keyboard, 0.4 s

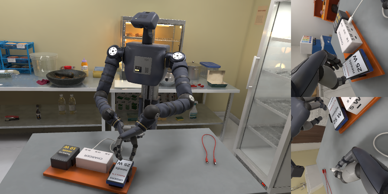R 9 568 925, 99 -4 -12, -6 72 -69, 0, tips 14 33 125, 17 52 126, 6 45 63, -10 43 56, -22 41 51. L -48 554 721, 2 82 -57, 100 0 3, 28, tips 15 -25 124, 21 -68 126, 4 -68 125, -12 -69 122, -28 -71 109. Base. Camera 666, 2 35 93, 100 -6 0

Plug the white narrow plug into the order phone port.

R> a20 f16 s30 i14 e15 l7 x1
